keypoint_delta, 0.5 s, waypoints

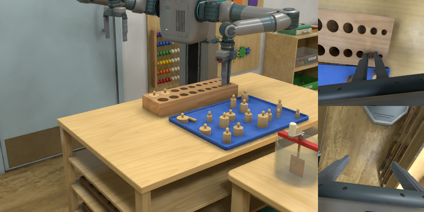R -241 414 2172, 0 100 0, 76 0 -66, 128. L 324 588 1885, 0 100 1, 67 0 75, 19. Base. Camera 1432, 0 35 94, 100 1 0

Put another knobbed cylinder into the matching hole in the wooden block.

R500500500500500500500500500 L520437476510501511490501489 B500500500
